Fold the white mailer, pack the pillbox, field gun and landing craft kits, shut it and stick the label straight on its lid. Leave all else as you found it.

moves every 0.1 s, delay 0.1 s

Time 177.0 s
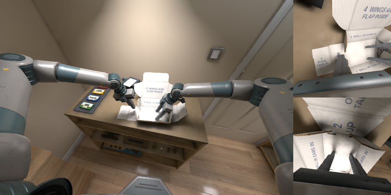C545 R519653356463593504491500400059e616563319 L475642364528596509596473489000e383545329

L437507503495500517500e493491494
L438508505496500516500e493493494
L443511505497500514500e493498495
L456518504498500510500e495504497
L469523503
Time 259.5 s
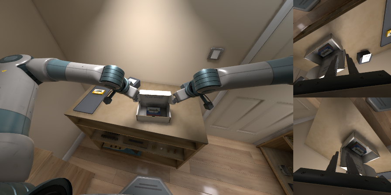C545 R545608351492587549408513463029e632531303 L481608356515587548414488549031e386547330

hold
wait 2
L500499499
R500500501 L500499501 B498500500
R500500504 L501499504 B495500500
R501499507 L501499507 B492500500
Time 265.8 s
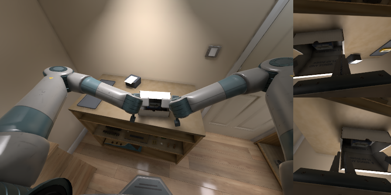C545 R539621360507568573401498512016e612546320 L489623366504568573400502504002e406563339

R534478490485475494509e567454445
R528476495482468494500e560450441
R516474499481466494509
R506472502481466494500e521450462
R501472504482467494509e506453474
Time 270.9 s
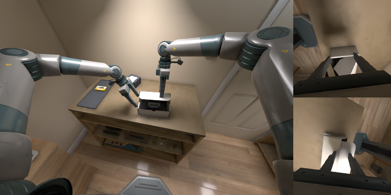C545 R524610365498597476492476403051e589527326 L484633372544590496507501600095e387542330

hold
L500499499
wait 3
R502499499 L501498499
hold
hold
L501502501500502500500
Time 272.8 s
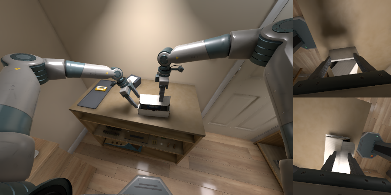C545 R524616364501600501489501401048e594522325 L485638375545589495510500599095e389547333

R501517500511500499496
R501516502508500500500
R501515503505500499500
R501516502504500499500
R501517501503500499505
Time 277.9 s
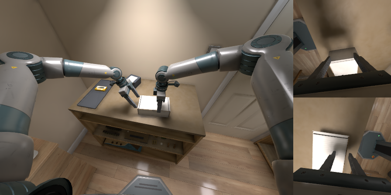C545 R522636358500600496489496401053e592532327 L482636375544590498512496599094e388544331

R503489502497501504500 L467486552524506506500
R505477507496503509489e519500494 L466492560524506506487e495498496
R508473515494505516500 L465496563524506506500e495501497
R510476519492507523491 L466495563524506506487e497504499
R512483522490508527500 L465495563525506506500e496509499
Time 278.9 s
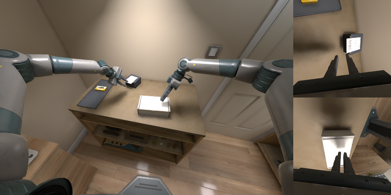C545 R527625370452586480484469406010e614549320 L456629421534580550531441574032e382542327

R513487525490509530500 L502521523
R513488524490509529500
R509491517493506521500
hold
hold
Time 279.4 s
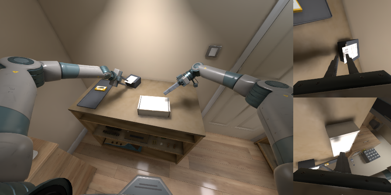C545 R532621380421557477489451414000e617567316 L454635432534574559536432564032e385549329

R499499499500501501500
L500500498
hold
hold
hold
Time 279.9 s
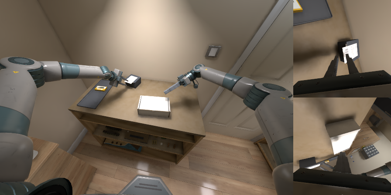C545 R533620381418553478490449414000e617569316 L454635432534573559536432564032e385549330

R500499498
R499499498 L500499497
hold
R499499498
hold
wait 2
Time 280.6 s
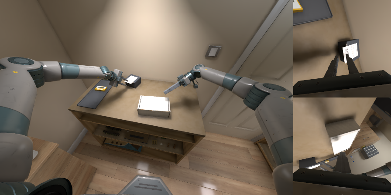C545 R532620381418554478490449414000e617569316 L454635431534573559536432564032e385549329

L505500507501499500500
L510500515
L512500517
L510498514
L507495509
L504493505
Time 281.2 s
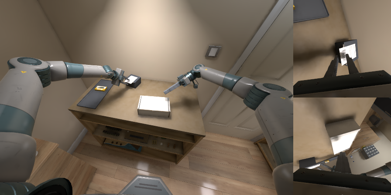C545 R532620381418554478490449414000e617569316 L457636436533573560535432564032e390550332

L502494502
hold
hold
L501498499
L501498499501500500468
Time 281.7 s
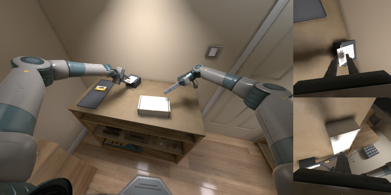C545 R532620381418554478490449414000e617569316 L458634438533573560535432564032e391550333

hold
hold
L500499498
hold
hold
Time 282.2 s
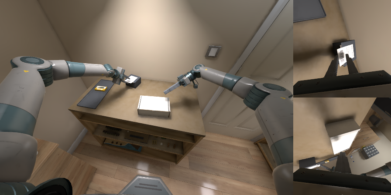C545 R532620381418554478490449414000e618569316 L458634438533573560535431563004e391550333

hold
hold
L498500495e505496503
L497486492e500488500
L494468487
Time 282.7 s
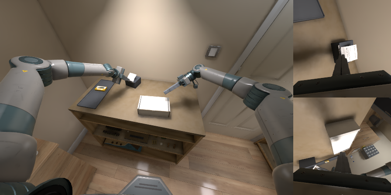C545 R532620381418554478490449414000e617569317 L458632439534571562535430562000e391549333

R500498498 L492449482
L496444474499499501500
L503451468499497501500
L516465462499496500500
L530480456499494500500
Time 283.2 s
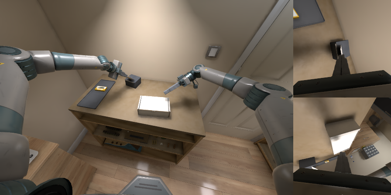C545 R532620381418554478490449414000e618569316 L457616432532573561535431564000e384538328

L541491452500492500500e508491503
L547496449500491500500e516495509
L549498448500490500500e522497513
L549498447500490500500
L549499447500490500500
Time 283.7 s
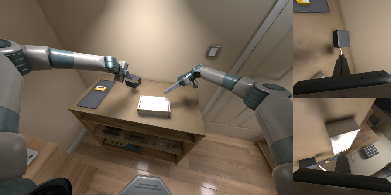C545 R532620381418553478490449414000e617569316 L474611411524573564527432568000e387534329

L549499448500491500500
L549500448500491500500e545500522
L548500448500491500500e552499522
L549500447500491500500e559499522
L548500447500490500500e564501521
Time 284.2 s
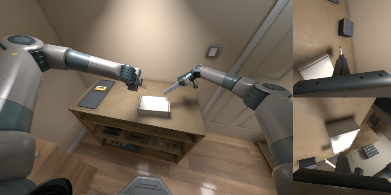C545 R532620381418554478490449414000e617569316 L491611392517573566519432571000e401534336

L549500447500490500500e569501519
L548500448500490500500e574500515
L540500456500492500500
L525499471
hold
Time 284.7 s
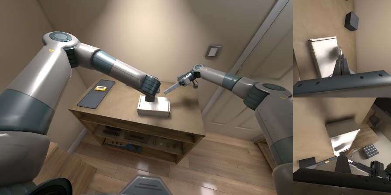C545 R532620381418553478490449414000e617569316 L512611370507573568508431572000e431533343

hold
hold
hold
hold
hold
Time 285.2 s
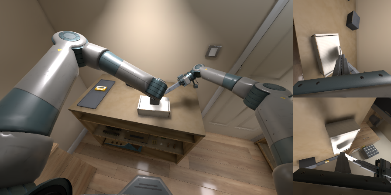C545 R532620381418553478490449414000e617569316 L514611368506573568507432573000e433533343

L499499500
hold
hold
hold
hold
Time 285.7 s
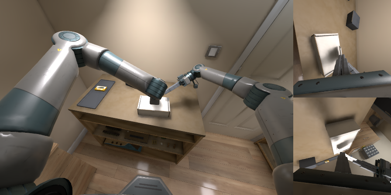C545 R532620381418553478490449414000e617569316 L514611368506573568507432573000e433533343

L499512499
L498524497500500499500
L498534493
R498500499501500500500 L498536490
R491503499507500499500 L498536486
R484507499515499498500 L498535483
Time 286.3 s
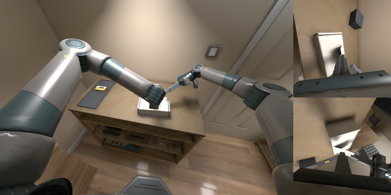C545 R532620381418553478490450414000e617569316 L513620367507573568507432573000e433540344

R478510500520499498500 L498531484
R476511500523500498500e509500494 L498525486e507519501
R475512500523500498500 L498516491
R475512500524500497500
R476512501524500497500
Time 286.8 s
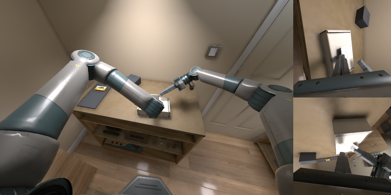C545 R523625381420560494489476403000e622569313 L513632362507572569507431572000e437550346

R476512501522500498500
R477515500517500499500
R480518500512500499500
R486518500
R492515500
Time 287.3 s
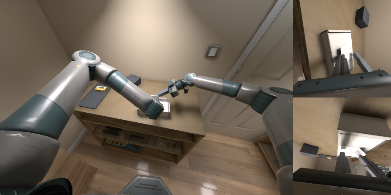C545 R515631382422562509489501401000e622571313 L513632362507572569507430571001e437550346

L499501498
L499499497498501500513
R500503499 L499498497
L499494495
L497491485498500500500
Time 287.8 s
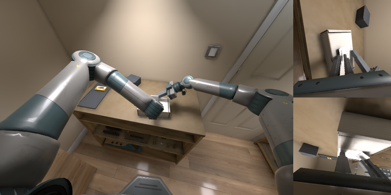C545 R513634382422561511489503401000e621573313 L513633362507572569507431572014e437550346

L493488476496500500500
L483484476489500499500
R500504496 L472479483481501498506
R499503490 L460475494476502498500
R498503480 L453474503475502497516e416468479
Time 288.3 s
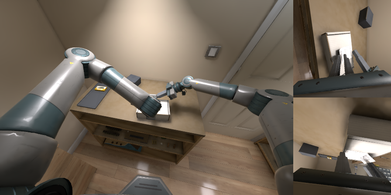C545 R513634382421561511489504401000e622573313 L507627355508581558507441581020e423543344

R497504472 L448474511479502497500
R497504468 L445474517483501497510
R497504467 L443476521485501497500
R497504466499499499500 L442477523486501498510
R497505466e509492494 L441478523486501498500e444493468
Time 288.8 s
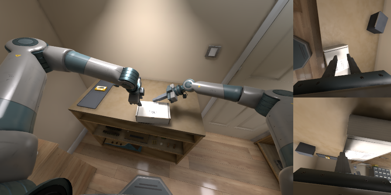C545 R512634373422561512488504401000e627570309 L486617361512593534508465593049e392535332

R497505466 L441478523487501498510e453495470
R497505466 L441477523487501498500e459497472
R497505467 L444479522488501499500e468500477
R498505475 L460484515491501499500e481501486
R501503484 L478491508e492501494
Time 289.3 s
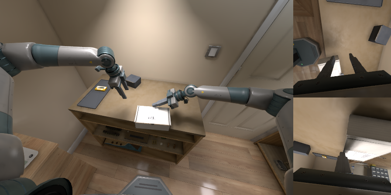C545 R511634362422561512488504401000e631567307 L464610370515597517508482598060e377533322

R511488490
R523472492499499497512
R537462495499500492500
R547462496498500487512
R554469497497500483500
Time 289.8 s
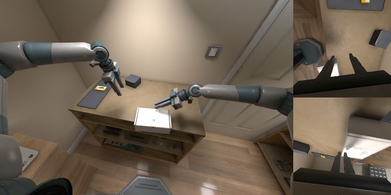C545 R519626357425565511489504401023e637557302 L459608372516598512509486599060e374533320

R558474499497500481512e513456485
R560476501497500480500
R562477501497500479512
R562477501497500478500
R563477500497500478512
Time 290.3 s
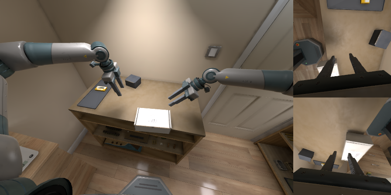C545 R542616358444582508490503401048e642541295 L459608372516598513509486599060e375534320

R562476500497500478500e500466491
R559478500497500479500e498469493
R543484500498500485500e497477496
Re497487499
R509496499499500496500
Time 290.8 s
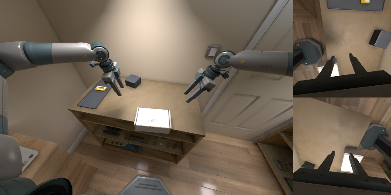C545 R564608358466594505490502401060e643531292 L459608372516598513509486599060e375533320

hold
hold
hold
L508503481501512503509
L517508463502524505517
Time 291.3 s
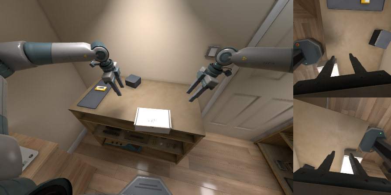C545 R566607358469595504490502400060e642529292 L459608372515598513509486599060e375533320

L525511449503534507500
L527512444504537507509e514498510
L527512442504538508500e519496513
L527512442503538508508e522494515
L527512442503538508500
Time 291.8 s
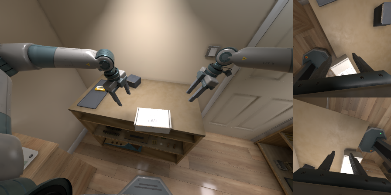C545 R566608358469595504490501400060e642529292 L468612352511599512554484583094e380532324

L527513443503537508505
L529515446503537508500
L533518449503538508500
L538521455502538508500e561503530
L542524460502538507500e569505529
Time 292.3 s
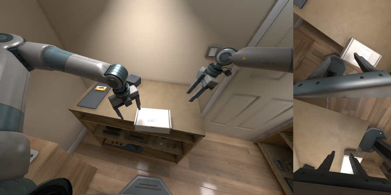C545 R566607358469595504490501400060e642529292 L479618332506599512587489547099e393531332

L545527464503537507500
L545530467503535507500
L537534475502528505500
L527539484501519504500
L516544493501511502500
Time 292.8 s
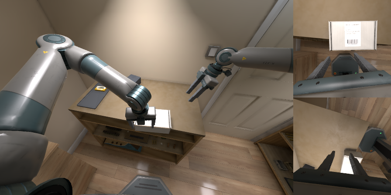C545 R566608358469595504490501400060e641529292 L497631317501599514600499496099e426538344

L509544498e519535506
L504533503
L502517507
L501505510
R497500501500500501485 L501501512
